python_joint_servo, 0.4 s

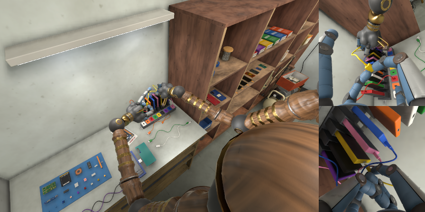R joints 17 19 -35 83 -10 -46 25, 897 -155 197, 84 0 -55, 55 0 84, 0, tips 0 33 116, 10 0 176, 1 -8 151, -9 0 176. L joints 54 27 -68 90 87 -59 24, 743 47 289, 35 -88 -31, -93 -37 0, 10, tips 0 15 162, 117 0 177, 0 -15 162, -119 0 176. Torso joints 642. Base. Camera 138 368 1020, 55 -38 -74, -59 -81 -3
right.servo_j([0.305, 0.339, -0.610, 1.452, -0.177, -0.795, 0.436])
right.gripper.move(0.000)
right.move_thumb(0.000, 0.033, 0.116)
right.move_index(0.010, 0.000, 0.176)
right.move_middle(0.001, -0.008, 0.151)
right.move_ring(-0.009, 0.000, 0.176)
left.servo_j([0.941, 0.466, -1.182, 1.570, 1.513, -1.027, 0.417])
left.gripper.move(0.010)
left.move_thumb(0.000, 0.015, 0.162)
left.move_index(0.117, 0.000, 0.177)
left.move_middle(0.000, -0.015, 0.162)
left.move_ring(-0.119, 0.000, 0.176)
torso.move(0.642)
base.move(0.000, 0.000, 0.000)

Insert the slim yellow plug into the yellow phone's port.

right.servo_j([0.300, 0.336, -0.608, 1.427, -0.185, -0.770, 0.446])
right.move_thumb(0.000, 0.035, 0.122)
right.move_index(-0.008, 0.000, 0.165)
right.move_middle(0.000, -0.020, 0.140)
right.move_ring(0.011, 0.000, 0.162)
left.servo_j([0.940, 0.467, -1.182, 1.569, 1.514, -1.027, 0.417])
left.gripper.move(0.000)
left.move_thumb(0.000, 0.002, 0.151)
left.move_middle(0.000, 0.005, 0.145)
left.move_ring(-0.120, 0.000, 0.176)
